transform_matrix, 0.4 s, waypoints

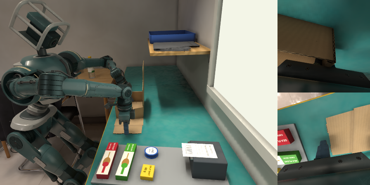R 502 -171 27, 0 0 -100, -13 99 0, 0. L 448 236 20, 45 5 -89, -12 99 0, 9. Base. Camera 707 -949 539, -16 92 -36, 99 16 -4
right matrix: -0.992 -0.128 0.004 0.502 -0.128 0.992 0.001 -0.171 -0.004 0.001 -1.000 0.027; gripper: 0.000
left matrix: -0.885 -0.117 0.451 0.448 -0.106 0.993 0.050 0.236 -0.454 -0.003 -0.891 0.020; gripper: 0.009
base: 0.000 0.000 0.000

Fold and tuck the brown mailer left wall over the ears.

right matrix: -0.992 -0.127 0.001 0.505 -0.127 0.992 0.000 -0.164 -0.001 0.000 -1.000 0.012
left matrix: -0.884 -0.118 0.453 0.449 -0.108 0.993 0.048 0.236 -0.455 -0.006 -0.890 0.013; gripper: 0.006
